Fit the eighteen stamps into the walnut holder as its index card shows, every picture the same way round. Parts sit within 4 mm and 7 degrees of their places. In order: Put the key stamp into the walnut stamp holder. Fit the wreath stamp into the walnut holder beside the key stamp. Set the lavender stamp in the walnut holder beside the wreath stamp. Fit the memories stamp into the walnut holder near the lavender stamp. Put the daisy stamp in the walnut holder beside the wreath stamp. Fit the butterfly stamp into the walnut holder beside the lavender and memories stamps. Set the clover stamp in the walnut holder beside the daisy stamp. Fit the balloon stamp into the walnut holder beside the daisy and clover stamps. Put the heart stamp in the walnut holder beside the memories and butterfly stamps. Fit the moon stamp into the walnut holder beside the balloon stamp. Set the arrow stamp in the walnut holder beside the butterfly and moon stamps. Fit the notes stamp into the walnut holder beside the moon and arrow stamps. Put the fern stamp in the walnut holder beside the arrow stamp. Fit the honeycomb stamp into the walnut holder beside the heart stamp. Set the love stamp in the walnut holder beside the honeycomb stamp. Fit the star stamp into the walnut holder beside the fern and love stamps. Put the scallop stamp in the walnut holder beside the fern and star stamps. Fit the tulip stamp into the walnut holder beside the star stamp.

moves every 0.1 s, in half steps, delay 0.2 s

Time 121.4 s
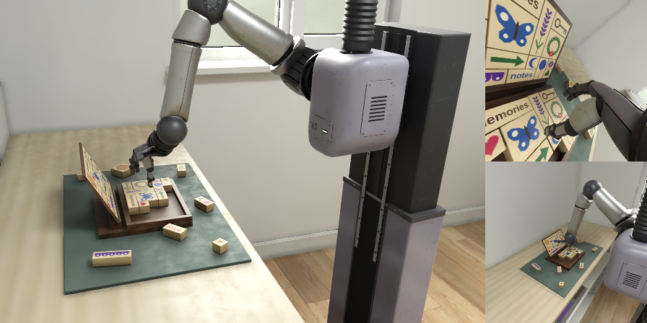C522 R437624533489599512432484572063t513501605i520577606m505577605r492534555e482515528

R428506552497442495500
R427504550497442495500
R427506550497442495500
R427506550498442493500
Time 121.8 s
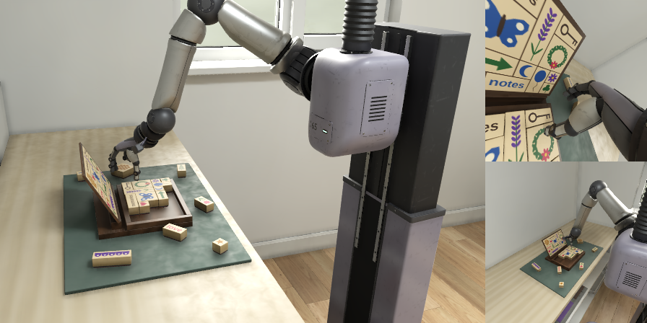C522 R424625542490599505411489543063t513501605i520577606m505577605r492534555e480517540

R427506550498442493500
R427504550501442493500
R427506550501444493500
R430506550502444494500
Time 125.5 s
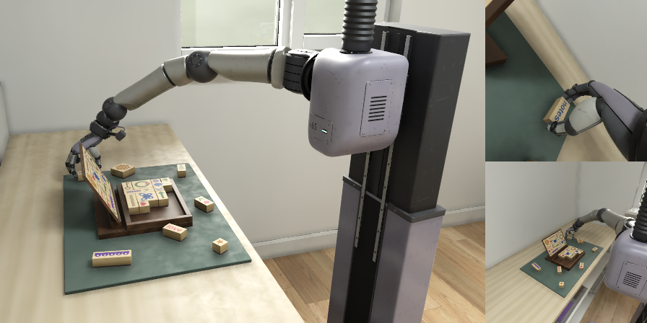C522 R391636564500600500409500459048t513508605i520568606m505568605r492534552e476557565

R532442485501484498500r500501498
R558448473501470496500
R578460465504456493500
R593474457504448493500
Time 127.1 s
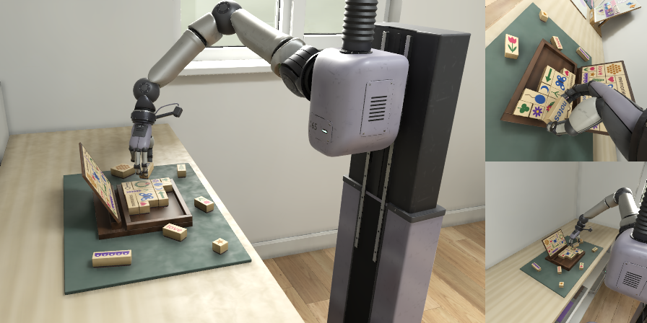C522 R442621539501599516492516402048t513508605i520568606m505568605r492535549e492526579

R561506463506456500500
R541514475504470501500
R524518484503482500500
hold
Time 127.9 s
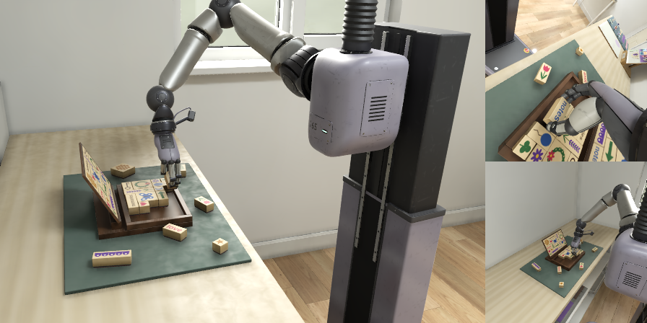C522 R458623530492597521532523408048t513508605i520568606m505568605r492535549e490522574

R501502496
R501508496
R501512496
R500516497
R497512497
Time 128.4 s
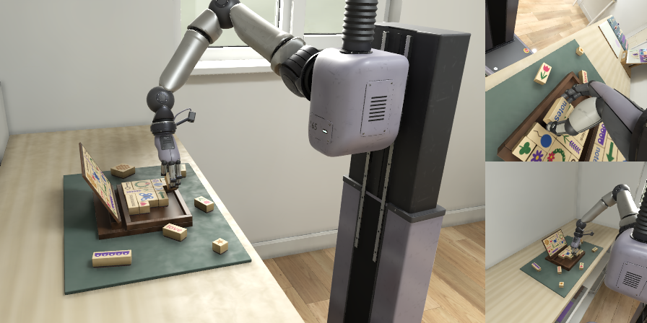C522 R458624530493597521532522408048t513508605i520568606m505568605r492535549e490522574

R495508496
R497504497
R498504499
R501508498t502507500i499497500
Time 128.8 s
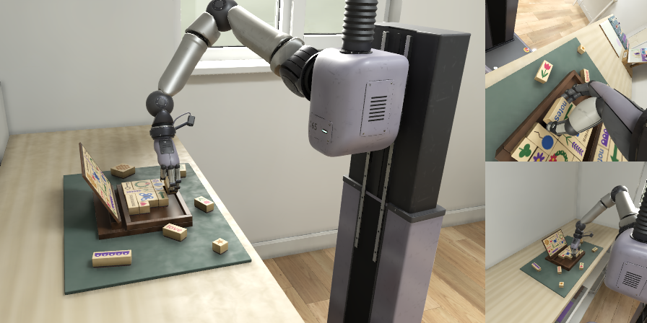C522 R458626529493597521532522408048t513508605i520568606m505568605r492535549e488524573

R501514498
R501518498
R501518498
R502512501t499506499
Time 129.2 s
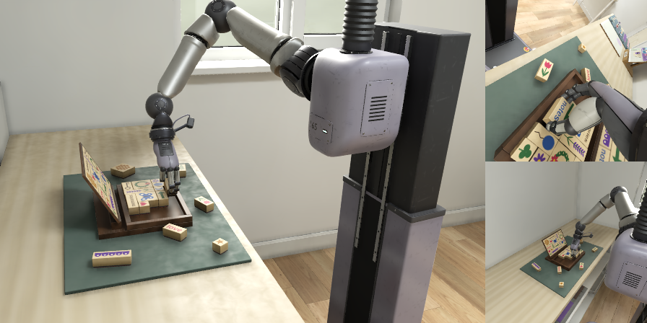C522 R457628529493597521532523408048t514508605i520568606m505568605r492535549e488525573

R500504503
hold
hold
hold
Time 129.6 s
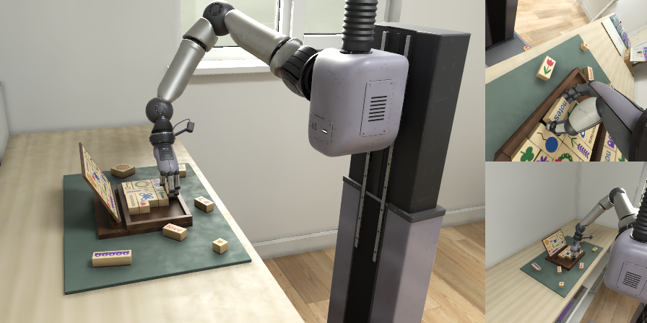C522 R457630529493597521532522408048t514508605i519568606m505568605r492535549e487527573

Rt500505500i500498500m500498500
Rt500502500i500499500m500499500
Rt500499500i500501500m500501500
Rt500498500i500502500m500502500
Rt500497500i500504500m500504500
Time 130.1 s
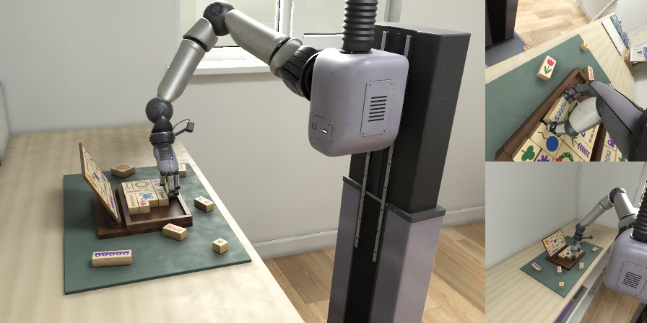C522 R457630530493597521532522408048t514507604i520568606m505568605r492535549e487527573

Rt500495500i500505500m500504500
Rt500497500i500505500m500505500r500499503
Rt499499500r500499505
R500496500
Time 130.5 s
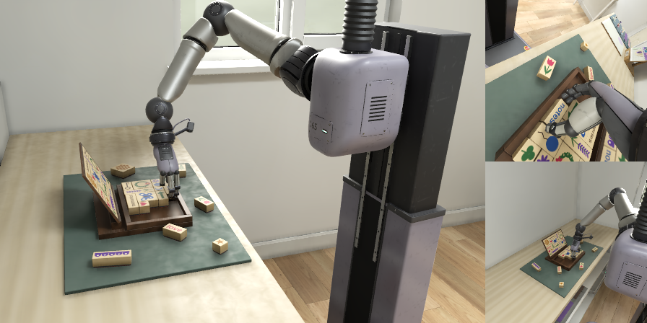C522 R457630530493597521532522408055t514504604i520572606m505571605r492535549e487527573

R500486500r500500504
R500474503t499498500i500502499m500503500
R503466518497502500500
R503466542494506498500t500499500m500502500
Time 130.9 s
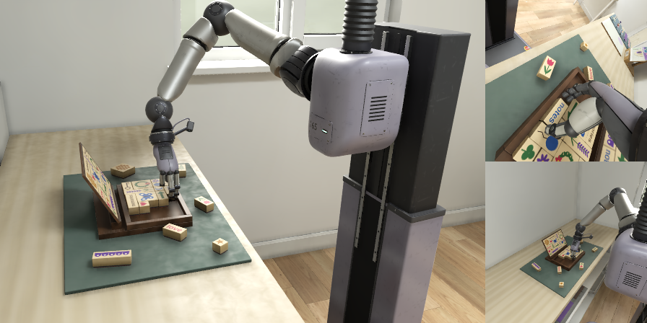C522 R457630530493597521532523408059t513503604i520575606m505575605r492534554e487527573

R502476576490508496500
R503490603487510497500
R504504620486512495500e554520560
R507514626484514494500e538514539
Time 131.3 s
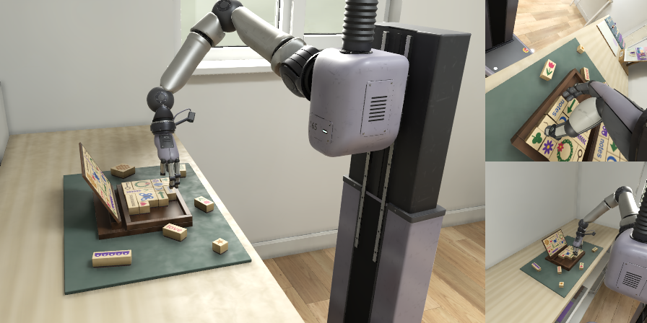C522 R457624537494598518530519406063t513501604i520577605m505577605r492534555e493525580

R506518627484514494500e521506518
R505518622484512497500e509510511
R503518606486510498500e499512504
R502516586490508499500e492516501
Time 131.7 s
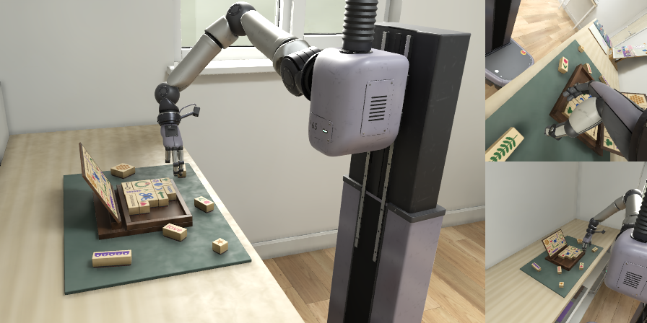C522 R458626559498600508522508403063t513502604i520577605m505577605r492534555e501528589

R501516559494506498500e489520501
R501514535e490516499
R502508515500502500500e491508498
Re497504500
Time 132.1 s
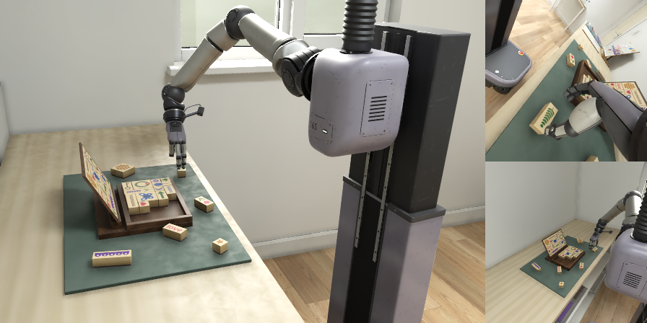C522 R458629575500600500517500401063t513502604i520577605m505577605r492534555e501531590

hold
R501498498500500500500
hold
hold
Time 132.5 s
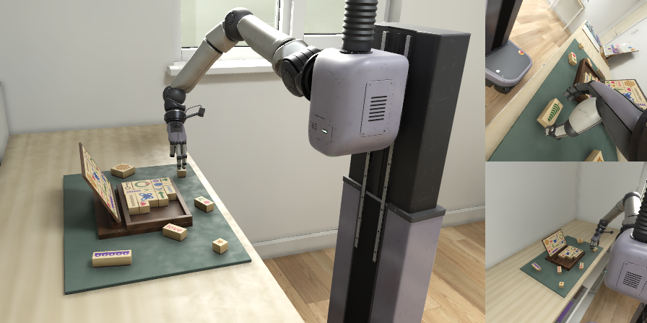C522 R458631577500600500516500401063t513502604i520577605m505577605r492534555e500532590

hold
hold
R500498497
hold
R498500499
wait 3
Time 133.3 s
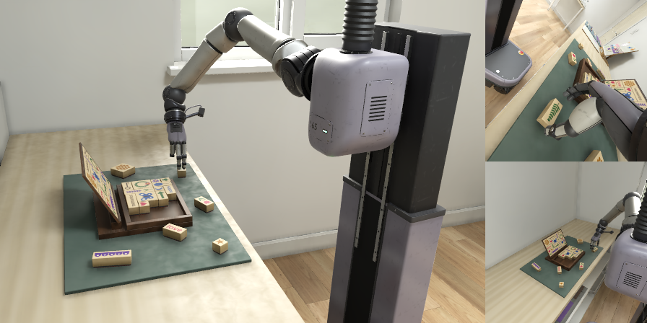C522 R458631577500600500516500401063t513502604i520577605m505577605r492534555e500532590

R500508497
R503516497e491512498
R501524498e487516497
R501522498e487516497
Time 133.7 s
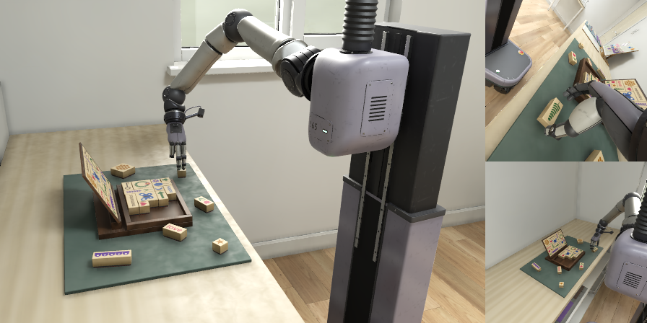C522 R458632577500600500516500401063t513502604i520577605m505577605r492534555e500533590

R500516497e491512498
R501508498t500505500i500494500m500496500
Rt500506500m500495500
Ri500494500m500495500
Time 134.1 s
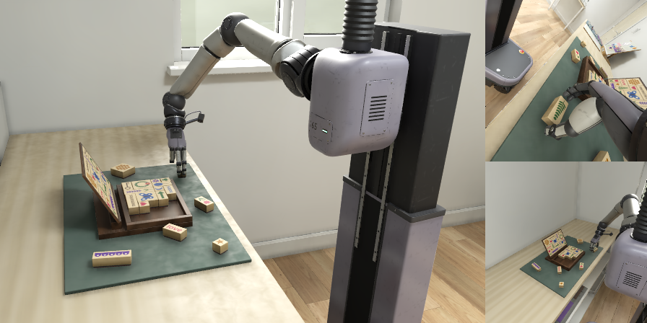C522 R458635577500600500516500401063t513502604i520577605m505577605r492534555e498535589

Rt500505500i500494500m500495500
Rt500505500i500494500m500495500
Rt500505500m500495500
Rt500499500i500501500m500495500
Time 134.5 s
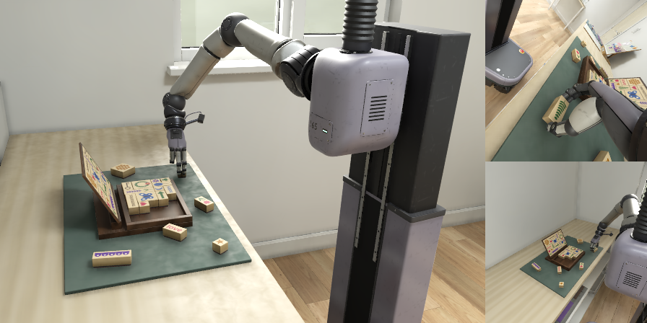C522 R458636577500600500516500401050t513508604i520569605m505571605r492534555e498536589

Rt500503500i500499500m500499499
Rt500508500i500497500m500498499r500500498
Rt500509500
Rm500497500r500500497
Ri500496500
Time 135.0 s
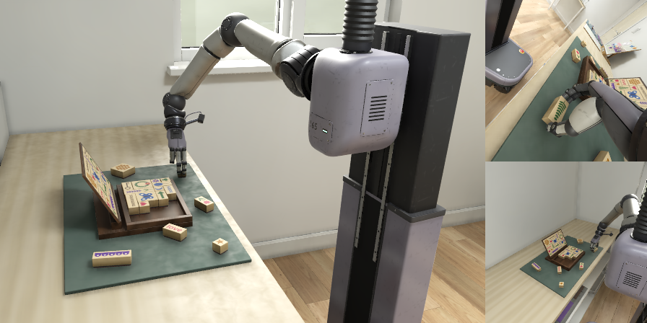C522 R458636577500600500516500401048t513508604i520568605m505569605r492534555e498535589

R500496497r500500498
R501486498r500500498
R500472497500498500500
R501454490502494501500
R500444479503484500500r499501498
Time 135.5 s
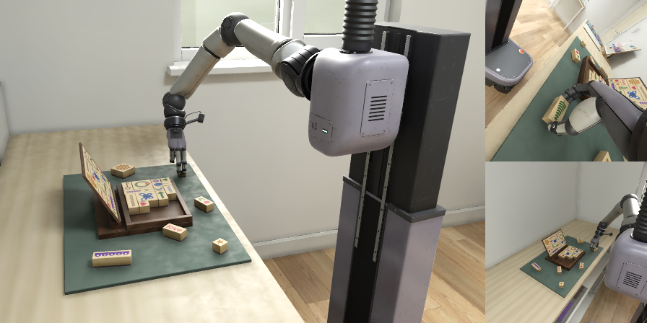C522 R458635577500600500516500401048t512509605i520568605m506569605r492534551e498535589

R500448457504470501500
R499460438504456501500
R498476424506444502500
R496486419507440504500
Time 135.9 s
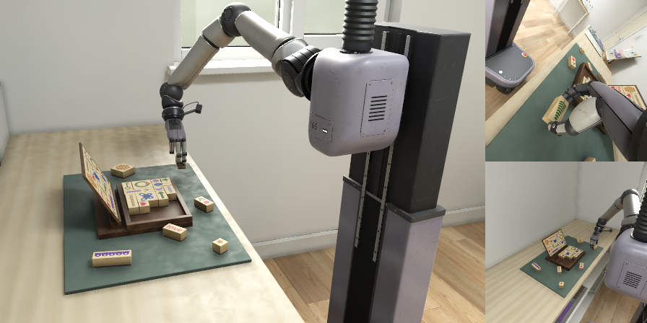C522 R458627574499600501525501403048t512509605i520568605m506569605r491535549e498528586

R497492418507438504500
R499494416506438505500
R499494416506438505500
R499494416505438507500
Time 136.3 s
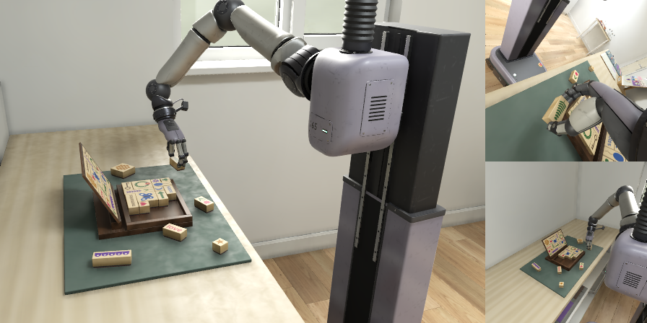C522 R457623560496600505557506418048t512509605i520568605m506569605r491535549e492524578

R499496416503438505500
R500496418503438505500t501507500i499496500
R500494418502438507500
R499494419502438510500e478486425
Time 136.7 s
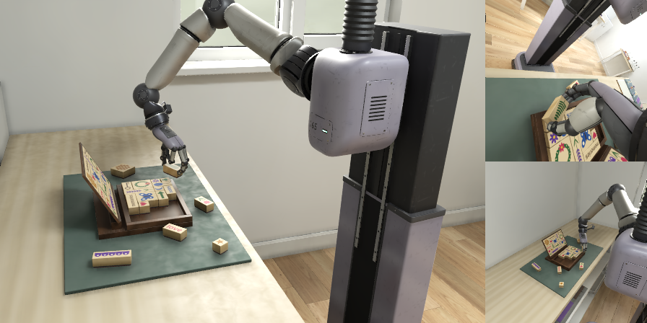C522 R457623546491599506584511447047t512509605i520568605m506569605r491535549e486522567

R499494419502438510500
R499496419501438508500
R499496419499440507500
R499496425499442507500
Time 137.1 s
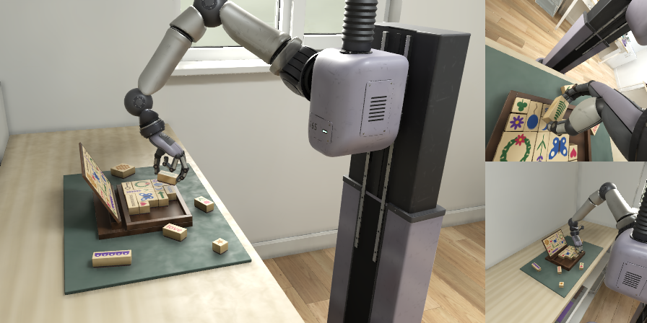C522 R456622531484599503597516483047t513508605i520568605m506569605r491535549e481519554

R500498433499450507500
R499502446499458507500
R499506462499470504500
R500508476499482502500
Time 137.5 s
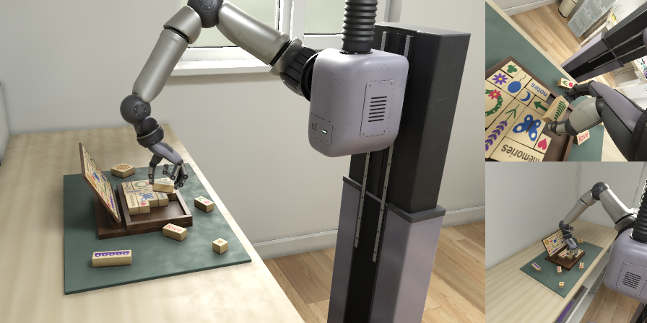C522 R455622517480598496596520518047t513508605i520568605m506569605r491535549e479519543

R502504489499492502500
hold
hold
hold
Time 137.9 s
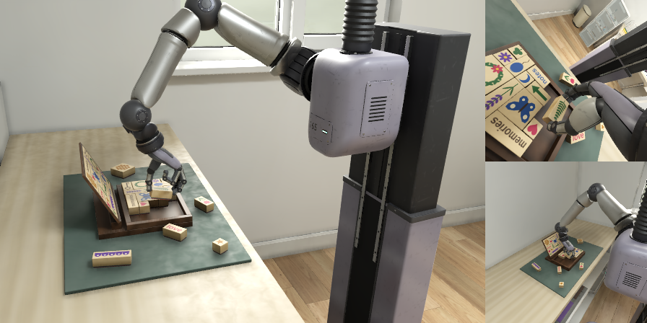C522 R455623512479598492592522532047t513508605i520568605m506569605r491535549e479520538

hold
hold
hold
R503500500
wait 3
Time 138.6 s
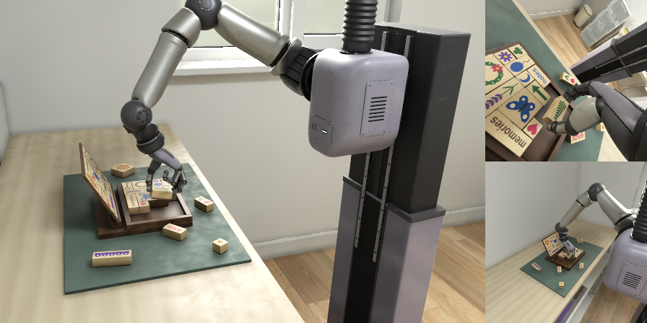C522 R455623512479597492592523532047t513508605i520568605m506569605r491535549e479520538

R503500500
R504504498
R504512498501502498500
R504516498
R501522498
R501524498
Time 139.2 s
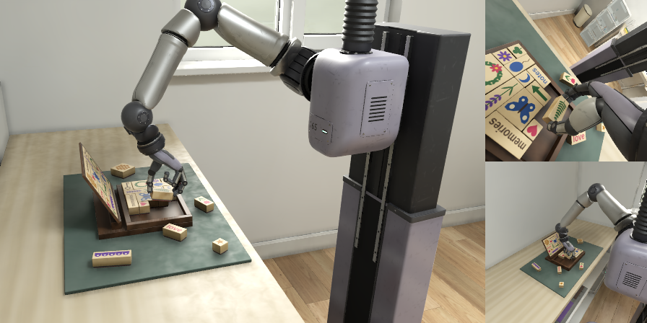C522 R455624512479597492592522531047t513508605i520568605m506569605r491535549e478520538

R501526498
R501522498
R497514503
R493506505
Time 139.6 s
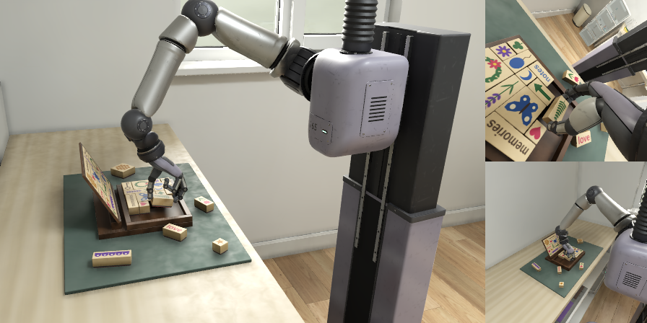C522 R455629512480598493593522531047t513508605i520568605m506569605r491535549e477524537

hold
hold
hold
hold
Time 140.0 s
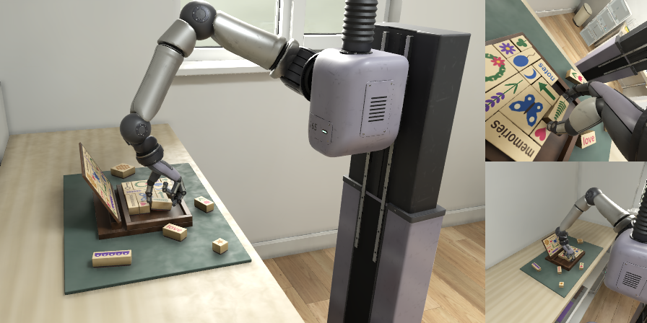C522 R454631513479598493593522531047t513508605i520568605m506569605r491535549e476525537

Rt500503500i500498500m500499500
Rt501500500i500499500m500499500
Rt500498500i500502500m500502500
Rt500497500i500503500m500503500
Rt500496500i500504500m500505500
Ri500504500
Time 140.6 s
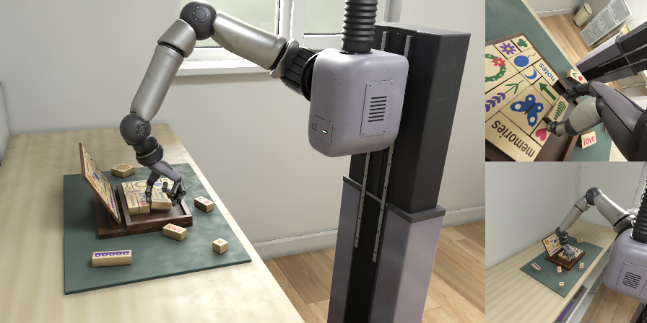C522 R454631513479598493593522531050t513507605i520569606m506569606r491535549e476525537

Rt500499500i500504500m500504500r500499502
Rr500499504
R500492500r500499505
R500480500r500500504
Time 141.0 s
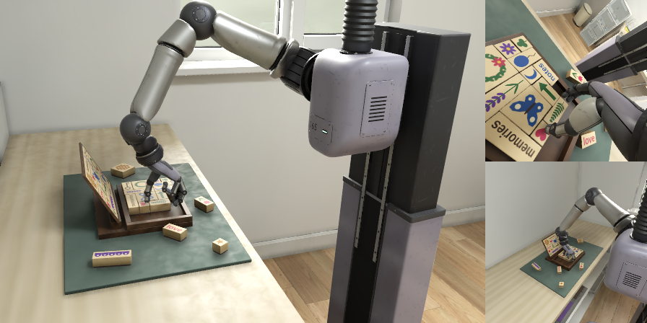C522 R454631513479598493593522531058t513504605i520574606m506574606r491535549e476525537

R499468507500508500500
R491464519501522498500t500499500r500500502
R484468534501540498500t500497500i500502500m500502500
R475476547501556496500
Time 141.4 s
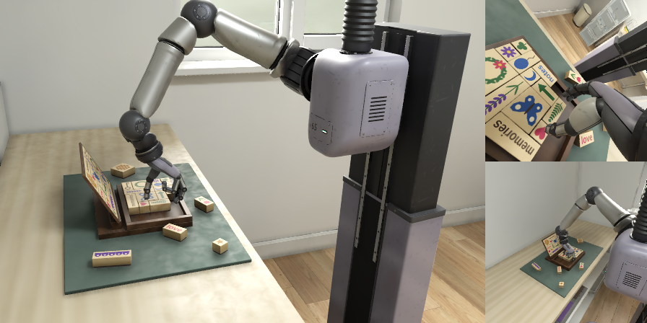C522 R454628513479598493593522530059t513504605i520575606m506575606r491534554e477524538

R471484554500564494500
R467488559500568494500
R467492559500570494500
R467494559500570494500
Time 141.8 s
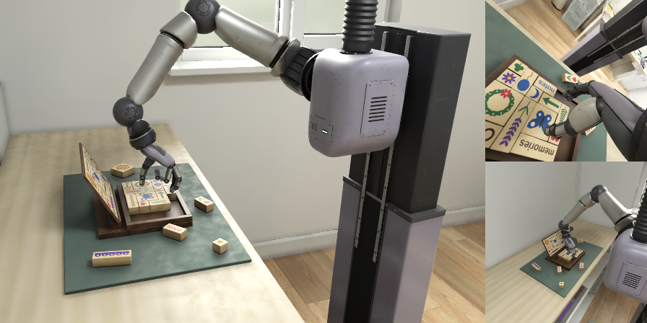C522 R450624521481598499598519501063t513502605i520577606m506577606r491534555e478523546

R466496560498570493500
R464498562497568495500
R463498561497568495500
R461500559497568495500
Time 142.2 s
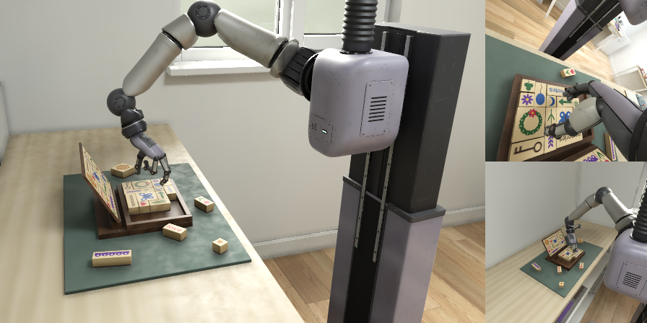C522 R444623532486599506590515459063t513501605i520577606m506577606r491534556e478526555

R463502558495568496500
R461504559495568496500
R461504559497568497500
R459504559496568499500
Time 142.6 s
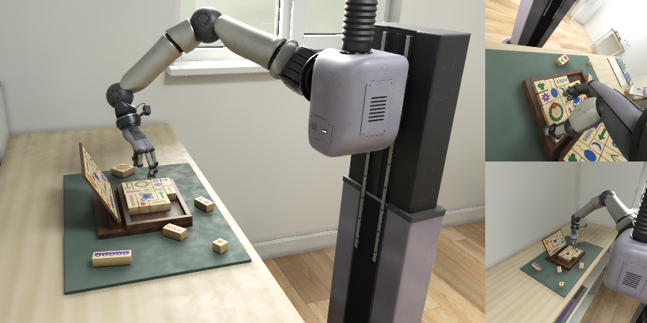C522 R437623543493599508565511425063t513501605i520577606m506577606r491534556e479531563

R459504559494568498500
R460504561493570499500
R460504561494570500500
R461506559494568500500e510520522
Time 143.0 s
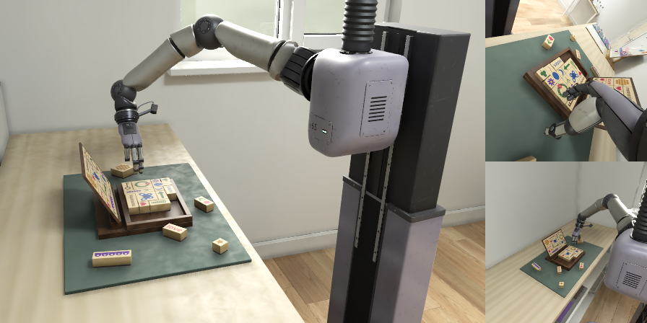C522 R430624554498600507528507404063t513501605i520577606m506577606r491534556e481536570

R461506559494568500500
R461508556493566502500
R467512553495560503500
R470516546497552503500
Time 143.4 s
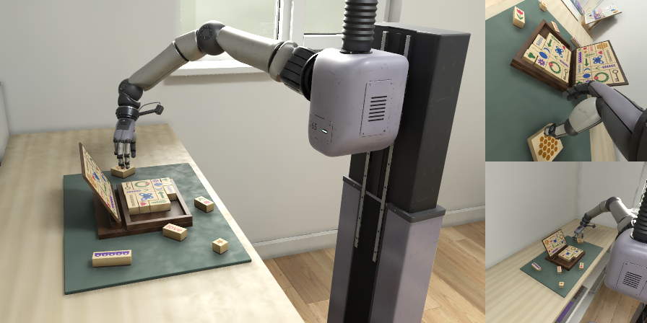C522 R422625565501600503485503401063t513501605i520577606m506577606r491534556e483540574

R478518534497540503500
R489520519499524502500
R495518509499512502500
hold
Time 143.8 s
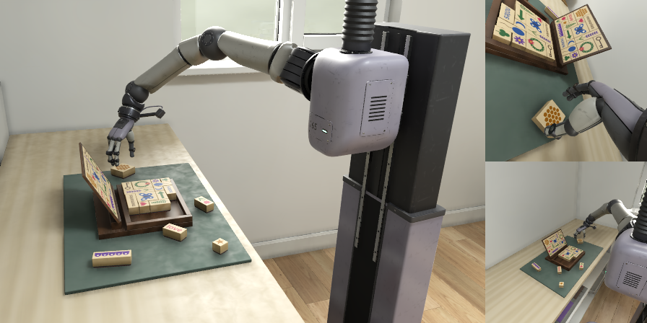C522 R416628574501600500453500412063t513501605i520577606m506577606r491534556e484544577

hold
hold
hold
hold
hold
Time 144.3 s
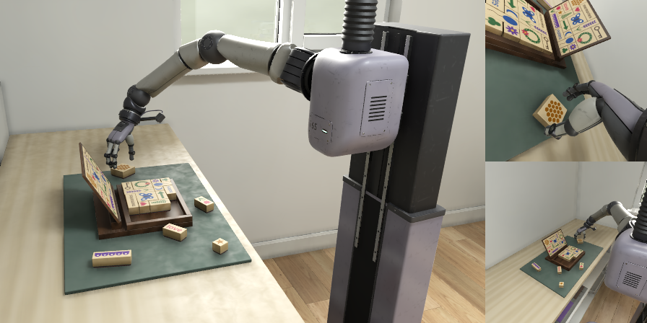C522 R415631575500600499448500415063t513501605i520577606m506577606r491534556e484546578

hold
R503496497
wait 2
R501498498
hold
R501500498
R500508497
R500518497
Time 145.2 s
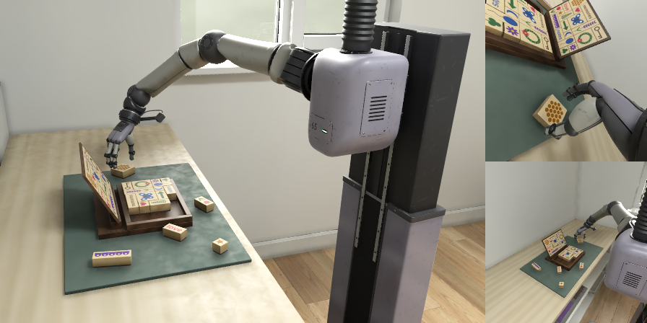C522 R415631575500600499448500415063t513501605i520577606m506577606r491534556e484546578

R501524498
R501522498
R501516498
hold
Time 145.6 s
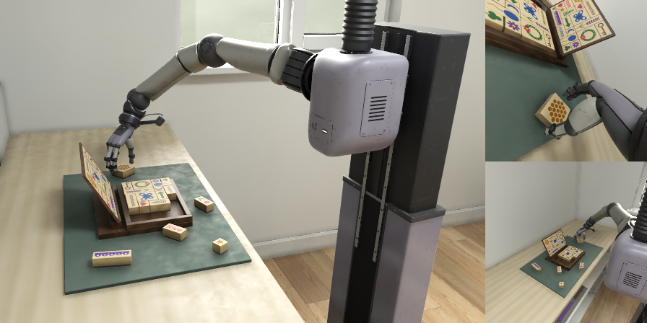C522 R415634575500600499448500415063t513501605i520577606m506577606r491534556e483549577

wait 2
Rt500503500i500497500m500496500
Ri500496500m500495500
Rt500503500i500496500
Rt500503500i500496500m500495500
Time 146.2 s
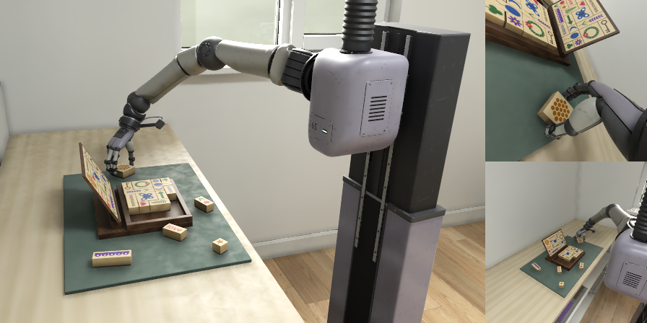C522 R415636575500600499448500414062t513502605i520576606m506577606r491534556e483550576

Rt499503500i500496500m500495500
Rt499503500i500496500m500495500
Rt500503500i500496500m500495500
Rt500503500i500496500m500494500
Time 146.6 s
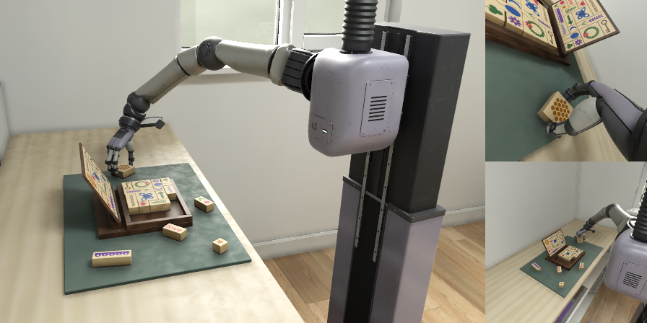C522 R415636575500600499448500414053t513505605i520571606m506570606r491534556e483550576

Rt500498500i500495500m500500499
Rt500500499i500500499m500499499
Rt500506500i500499500m500497499r500500499
Rt501509500r500500497
Ri500497500m500495500
